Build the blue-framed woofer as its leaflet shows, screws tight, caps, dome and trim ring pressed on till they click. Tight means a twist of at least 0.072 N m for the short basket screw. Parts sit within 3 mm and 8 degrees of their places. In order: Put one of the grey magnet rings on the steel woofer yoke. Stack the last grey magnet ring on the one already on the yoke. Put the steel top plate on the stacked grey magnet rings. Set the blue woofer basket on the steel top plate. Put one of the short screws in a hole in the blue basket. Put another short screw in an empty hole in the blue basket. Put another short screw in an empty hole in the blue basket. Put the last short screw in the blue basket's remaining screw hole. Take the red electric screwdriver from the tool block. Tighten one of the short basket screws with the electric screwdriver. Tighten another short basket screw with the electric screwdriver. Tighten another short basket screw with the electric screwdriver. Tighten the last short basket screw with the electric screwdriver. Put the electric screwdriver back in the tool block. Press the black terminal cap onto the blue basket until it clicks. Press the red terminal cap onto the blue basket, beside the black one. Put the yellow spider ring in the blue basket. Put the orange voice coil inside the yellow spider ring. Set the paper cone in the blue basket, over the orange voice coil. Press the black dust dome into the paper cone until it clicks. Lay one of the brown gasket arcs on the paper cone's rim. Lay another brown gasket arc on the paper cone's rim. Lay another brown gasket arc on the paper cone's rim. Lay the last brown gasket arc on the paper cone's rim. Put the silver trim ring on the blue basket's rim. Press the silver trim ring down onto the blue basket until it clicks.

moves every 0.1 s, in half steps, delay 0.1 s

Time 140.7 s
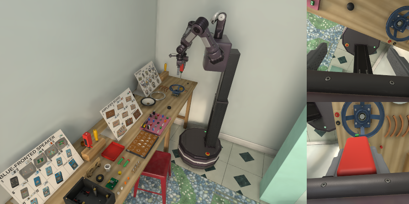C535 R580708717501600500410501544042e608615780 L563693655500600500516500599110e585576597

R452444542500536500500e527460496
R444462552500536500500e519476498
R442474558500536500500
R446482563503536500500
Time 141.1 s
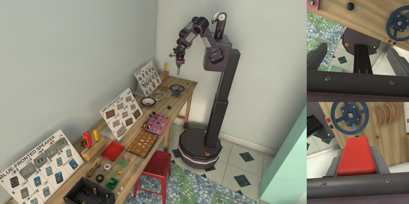C535 R569695726501600500426501567042e615606780 L563693655500600500516500599110e585576597

R452490568501536502500
R459496573501536502500
R464500576501536502500
R467502576501536502500
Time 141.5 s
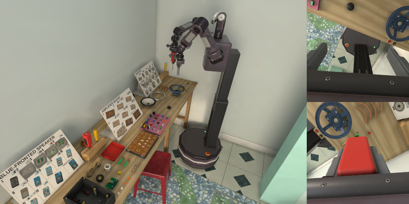C535 R558694741501600499448501585042e617608782 L563693655500600500515500599110e586576597

R471506578501536502500e498506501
R473508580503536500500e498504501
R473508580503536500500e492508499
R474510579500536500500e489510499
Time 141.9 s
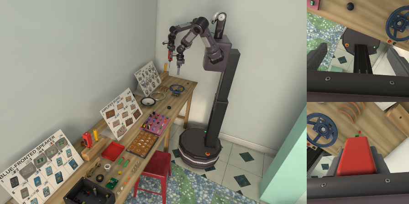C535 R550695760501600500473500596042e618610784 L563693655500600500516500599110e586576597

R474510579501536502500e485508497
R474508579501536502500e479508494
R477508579501536502500
R476508577503536500500
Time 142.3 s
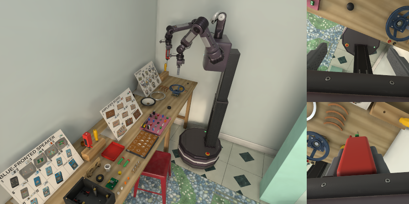C535 R544698778501600499501501600042e616613784 L563693655500600500515500599110e585575597

R474510579503536500500
R473510577501536502500
R476508577501536502500
R479506569501534502500
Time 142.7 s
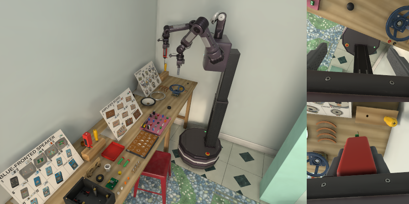C535 R538702796500600500529500596042e609616781 L563693655500600500516500599110e586575597

R489502540501520502500
hold
R503494495
hold
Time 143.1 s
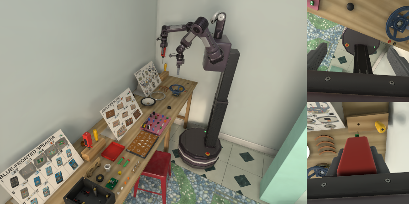C535 R534703807500600500544500590042e603619778 L563693655500600500516500599110e586575597

hold
R502506496e484514490 L500508497e495510507
R503520497e484528490 L500522497e497526505
R505534496e488542492 L502536499e497540505
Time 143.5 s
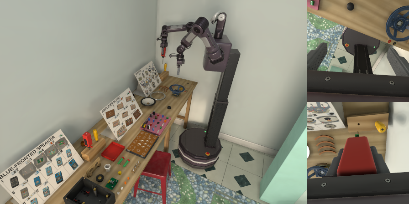C535 R534704806500600500544500590042e603619778 L563693655500600500515500599110e585576597

R505544496e489548493 L503546497e492546506
R505548496e488550495 L503552497e489548509
R505544496e489548493 L503548497e491546508
R503536495500500500500e489544493 L503540497e495544504
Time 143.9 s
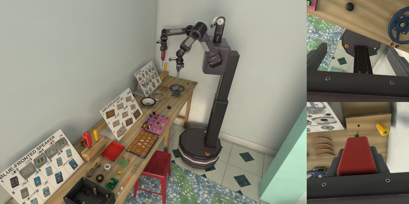C535 R534714806500600500544500590042e603629778 L563704655500600500516500599110e585585598

R505532496e488544492 L502536496e497542503
R505532496e489544493 L503536495e498542504
R505534496e489542493 L503538497e498542504
R505532496e491542492 L503536497e500542503
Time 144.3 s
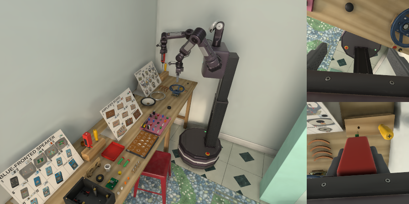C535 R534723806500600500544500590042e602638778 L563713655500600500516500599110e585594597

R502520496e491536492 L503524497e504536499
R502506496
L502500496
L502500496
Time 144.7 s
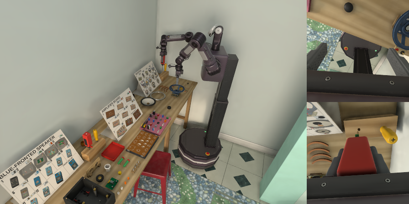C535 R534729806500600500544500590042e602645778 L563718655500600500516500599110e586601597

hold
hold
R507526499
R513550500
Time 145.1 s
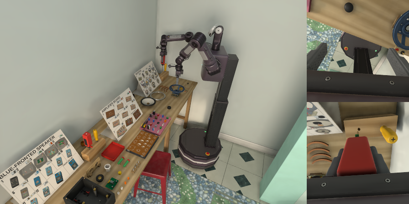C535 R534729806500600500544500590042e602644778 L563718655500600500516500599110e586601597

R513536500
R506508498
hold
hold
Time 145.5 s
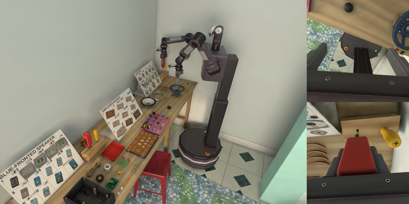C535 R535736807500600500544500590042e603648779 L563718655500600500516500599110e586601597

hold
hold
R506496498
hold
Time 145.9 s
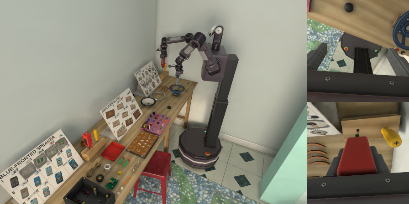C535 R535736807500600500544500590042e603648779 L563718655500600500515500599110e586601597

R506494498
hold
hold
hold
